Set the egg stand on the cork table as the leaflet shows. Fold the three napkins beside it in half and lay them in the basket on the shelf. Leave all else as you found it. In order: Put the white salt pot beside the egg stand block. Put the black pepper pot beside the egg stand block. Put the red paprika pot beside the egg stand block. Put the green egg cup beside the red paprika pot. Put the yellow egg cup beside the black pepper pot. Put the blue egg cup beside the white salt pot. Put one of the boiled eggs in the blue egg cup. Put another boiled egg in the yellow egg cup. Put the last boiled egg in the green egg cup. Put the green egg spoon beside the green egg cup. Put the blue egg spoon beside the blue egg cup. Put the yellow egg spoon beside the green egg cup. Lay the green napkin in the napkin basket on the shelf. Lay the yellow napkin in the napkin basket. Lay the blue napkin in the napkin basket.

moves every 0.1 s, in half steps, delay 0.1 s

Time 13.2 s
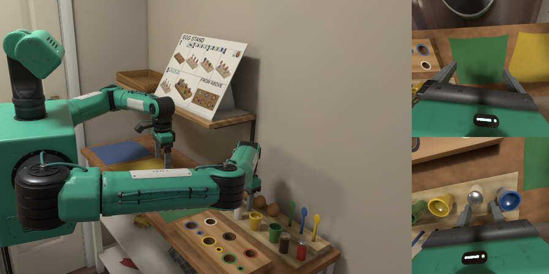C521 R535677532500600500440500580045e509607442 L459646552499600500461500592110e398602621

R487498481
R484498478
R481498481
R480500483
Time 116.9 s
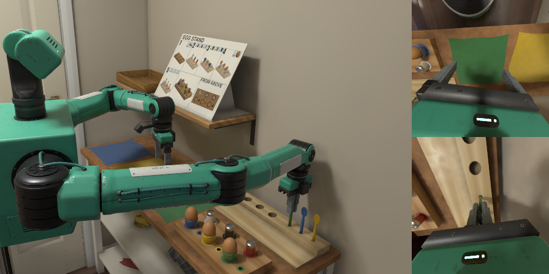C521 R573666510500600500580500560009e509603441 L459646552499600500461500592110e398602621

R484470483
R477468472
R466464460
R459462451e512470426
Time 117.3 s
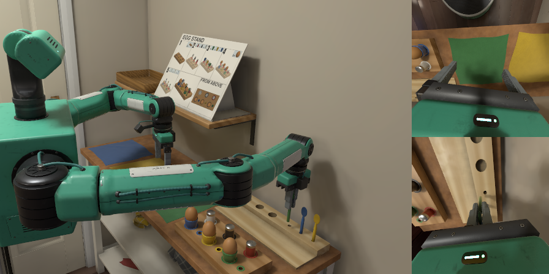C521 R569660506500600500580500560009e512599433 L459646552499600499461500592110e398602621

R455464442e508472414
R453470435500500500500
R452476431
R452484426
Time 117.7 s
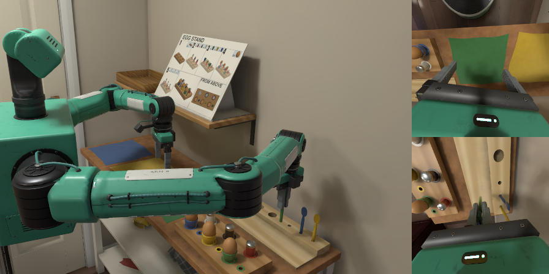C521 R559653493501600500580499560009e514593413 L459646552499600500461500592110e397601621

R450486424
R450486424
R450486426
R447490427
